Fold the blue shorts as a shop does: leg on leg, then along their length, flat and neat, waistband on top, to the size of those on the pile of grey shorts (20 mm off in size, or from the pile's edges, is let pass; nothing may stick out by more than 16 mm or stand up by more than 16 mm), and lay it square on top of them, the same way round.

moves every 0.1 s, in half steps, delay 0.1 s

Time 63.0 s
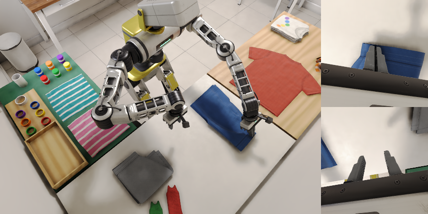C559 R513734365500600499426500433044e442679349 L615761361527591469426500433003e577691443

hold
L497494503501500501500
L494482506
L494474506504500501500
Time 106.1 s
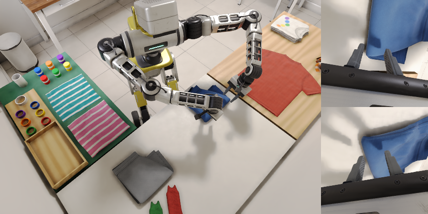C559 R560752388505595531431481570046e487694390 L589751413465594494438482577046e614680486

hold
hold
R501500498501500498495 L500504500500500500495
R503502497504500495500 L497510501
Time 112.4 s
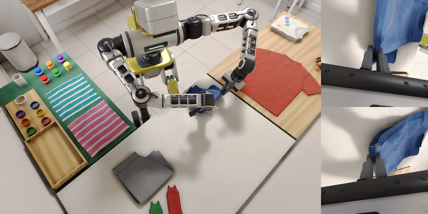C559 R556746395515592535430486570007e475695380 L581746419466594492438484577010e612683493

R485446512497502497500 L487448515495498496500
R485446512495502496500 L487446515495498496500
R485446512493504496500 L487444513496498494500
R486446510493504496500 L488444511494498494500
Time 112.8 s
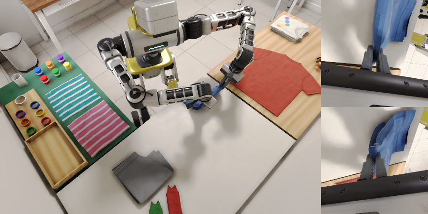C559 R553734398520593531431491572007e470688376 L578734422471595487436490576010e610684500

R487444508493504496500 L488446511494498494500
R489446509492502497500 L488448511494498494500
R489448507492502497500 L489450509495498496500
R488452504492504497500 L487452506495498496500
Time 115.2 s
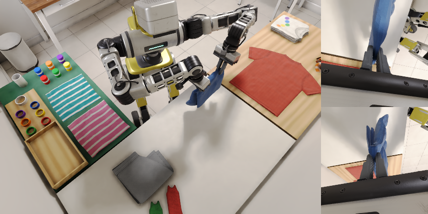C559 R543707398526595517434504575007e461673372 L569707422480595477432504573010e612679494

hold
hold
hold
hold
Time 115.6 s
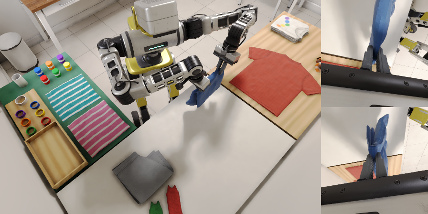C559 R543707398526595517434504575007e461673372 L569707422480595477432504573010e612679494

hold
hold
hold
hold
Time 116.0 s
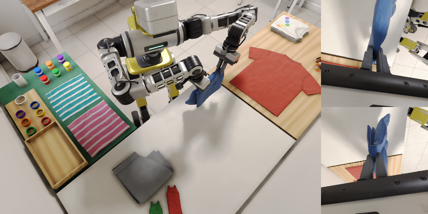C559 R543707398526595517434504575007e461673372 L569707422480595477432504573010e612679494

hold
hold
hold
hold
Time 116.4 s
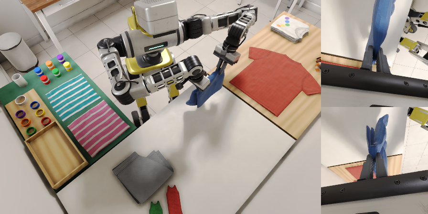C559 R543707398526595517434504575007e461673372 L569707422480595477432504573010e612679494

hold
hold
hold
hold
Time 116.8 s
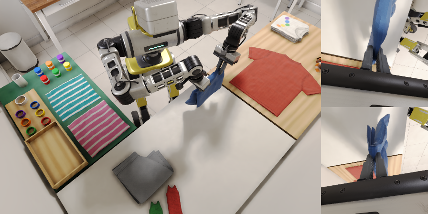C559 R543707398526595517434504575007e461673372 L569707422480595477432504573010e612679494

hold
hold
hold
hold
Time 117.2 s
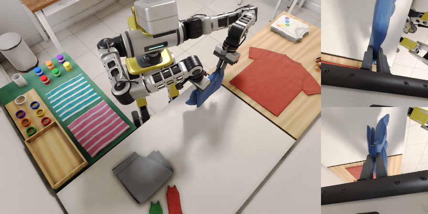C559 R543707398526595517434504575007e461673372 L569707422480595477432504573010e612679494

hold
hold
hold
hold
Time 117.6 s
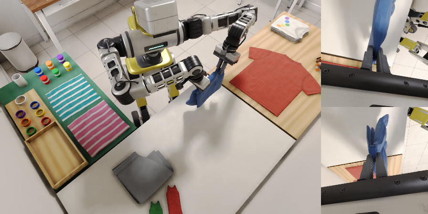C559 R543707398526595517434504575007e461673372 L569707422480595477432504573010e612679494

R492500493 L494500494
R483498488 L485498487
R477496482497502501500 L478498482
R473496480 L475496481
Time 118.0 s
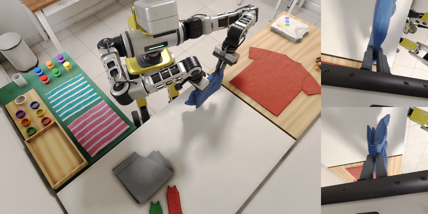C559 R542707396526595517434504575007e460673372 L567707420480595477432504574010e613678492

R470496477 L472496478498500499500
R466496474 L466496474
R463496471 L463496471
R460496470 L462496468e498468449
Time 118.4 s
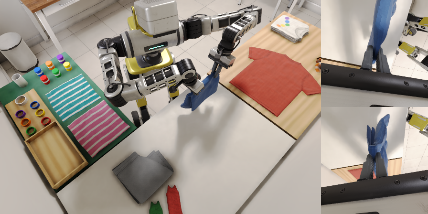C559 R534706391525595516435505576007e451673369 L560706415481595476432505573010e613672481

R454496466 L458496467e495464446
R453498465 L454496466498498499500e492464442
R451498463497500501500 L451498465
R447498461 L449498462
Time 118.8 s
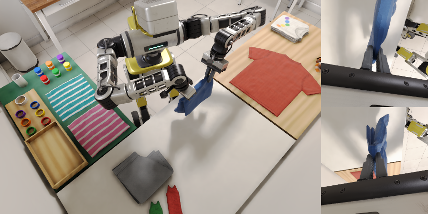C559 R526705384526595516435505576007e443674368 L552705408481595476432505573010e612666472

R446498461 L447498461
R442498458 L444500460
R441498457499500502500 L442500458
R441500457 L442500458e464472431
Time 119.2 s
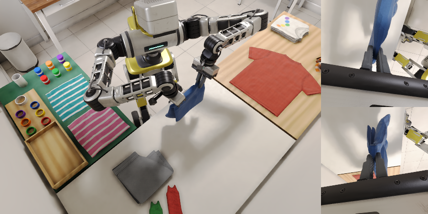C559 R512705375525596515435506575007e429676367 L538705398481595475432505573010e606658452

R438500458 L441500457e459470434
R438498458497500501500 L439498456
R437498456 L436498458
R437500456 L439500456
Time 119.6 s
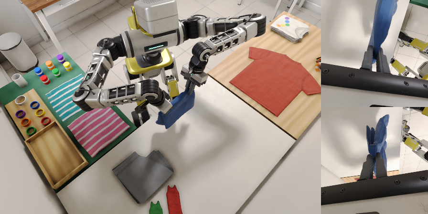C559 R501705367525596515434505575007e420677368 L527705390481595475432505573010e599654441

R437500456499502502500 L437500456
R437500456 L436500458e444486448
R436498458497500501500 L438498458e440486453
R436498458 L439498456
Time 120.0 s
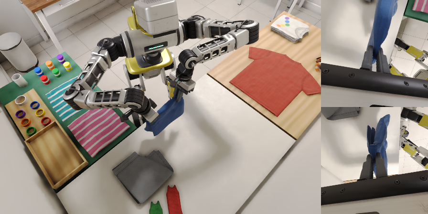C559 R485705356524596514435505576007e408679371 L511705380481595475432505573010e584650425

R436498458499500504500 L438500458
R438500458 L440500459
R440500459 L442498460
R441500461 L441498461
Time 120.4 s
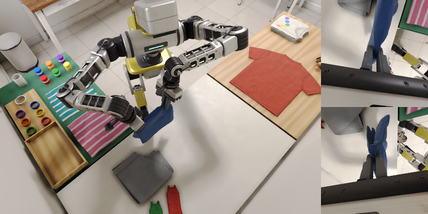C559 R473704348523596514434505575007e403679374 L499705372481595475432505573010e574650418

R442502464497502501500 L445500463e439500473
R446502465 L447502463
R448502466 L450502467
R449502468 L451502469
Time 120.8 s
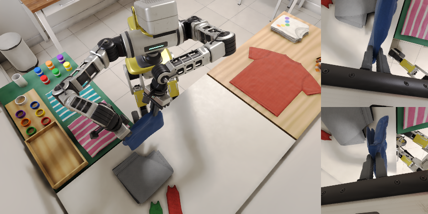C559 R461705340522597513435505576007e398679376 L487706363481595475432505573010e560651412

R453502472497500501500 L453502470
R454502472 L457502471
R458502473 L460502474
R464502475 L464502475
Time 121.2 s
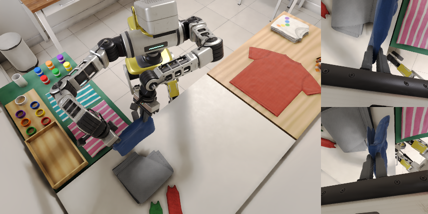C559 R450705334522597512435506575007e395680378 L476706357481595475432505573010e549654408

R467502479 L469502479e459504497
R470502482 L472500482
R475500485499500502500 L478500484
R478500489 L481500487
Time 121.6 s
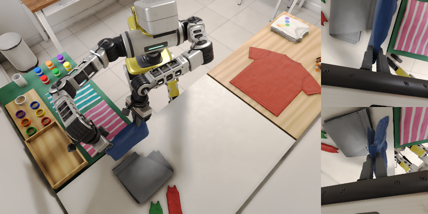C559 R442706329522597512434505575007e394679378 L468707352481595475432505573010e537656406

R489500494
L496500499
hold
R501500498 L502500501
hold
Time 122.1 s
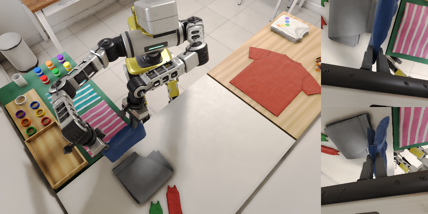C559 R440706327521597512434505575007e394679378 L466707351481595475432505573010e535657406

hold
hold
hold
hold
R501504496 L503502497
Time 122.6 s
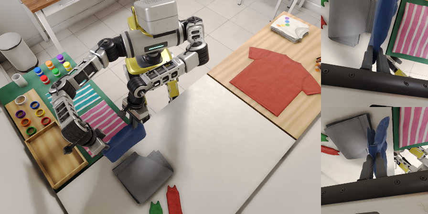C559 R440706327521597512434505575007e394679378 L466707351481595475432505573010e536657406

R504508493 L506508494
R508514488 L509512492
R511516487 L509514491
R511520485 L510516489500502500500
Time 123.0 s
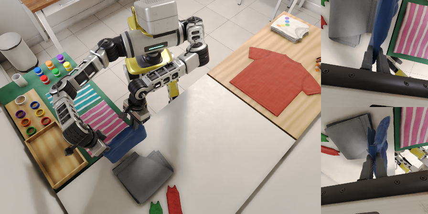C559 R442708326521597512434505575007e396680377 L468709349481595475432505573010e536659406

R512522483 L510520489
R514526484 L513522487
R514528484498500499500 L515526486
R515530482 L516530484
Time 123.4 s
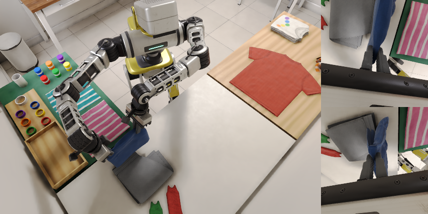C559 R444713323521597512434505575007e399681376 L470713347481595475432505573010e537661405

R515534482496500501500 L516534484498500499500
R515538482 L516536484497500501500
R515538482495502503500 L516538482497500501500e508514496
R515538480e515504492 L519540481498498499500
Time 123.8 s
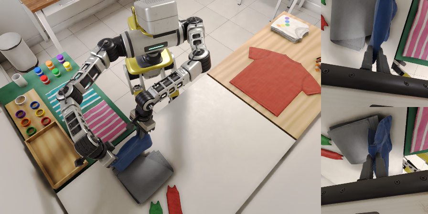C559 R448721318521597510434506575007e402684374 L473721343480595474432506573010e539666403

R518536478496500501500 L520536479496498499500
R521534475492500499500 L522534478494498498500
R522534472488502498500 L525534475494498498500
R525532470486504497500 L527532471493498496500
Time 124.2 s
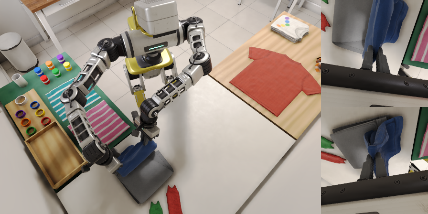C559 R452729314521598506434509575007e406686372 L478729338481594471431508572009e541670403

R525530468486504497500 L527530471491496495500
R525528468486502497500 L528528472491496495500
R527528469486502497500 L529528470492498497500
R525528470488502498500 L529528470493498496500
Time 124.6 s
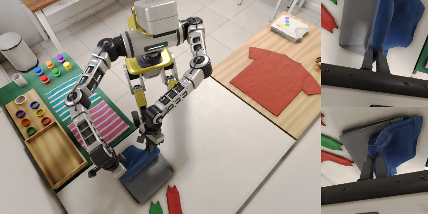C559 R457735308523597498436517575007e409688371 L483735332484593466430514570009e541673402

R525528470488502498500 L527528471493496496500
R522528472485502499500 L524526472491496495500
R521526473487502500500 L523526474491496495500
R521524475488502498500 L522526478493496496500
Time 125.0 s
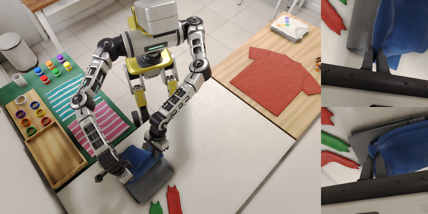C559 R463742301524596488437525573007e414692370 L489742325488591460429521567009e540679402

R521524475488502498500 L522524478493496496500
R516522478489502501500 L520522479495498496500
R515518480491500501500 L519518481495498496500
R515516482493500502500 L516516482
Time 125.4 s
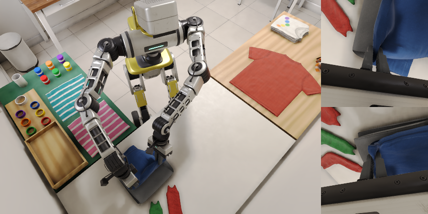C559 R468747296524595481438531572007e419694369 L493747320491589456428525565009e539683402

R512514483493500502500 L516514484
R509512484 L513512487498498499500
R508508488496502501500 L509508491
R504504493
